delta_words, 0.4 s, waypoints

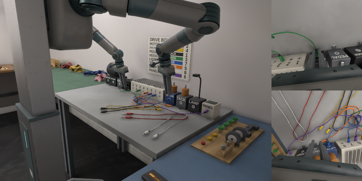R 197 342 1132, 17 98 9, -33 -3 94, 22. L -91 413 1556, 18 97 16, -66 0 75, 13. Base. Camera 460, 0 28 96, 100 0 0

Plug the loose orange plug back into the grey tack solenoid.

R right 8 down 13 away 36 tipaway 4 cw 42 tipleft 6 L right 2 away 1 tipaway 0 close 13 B500500500
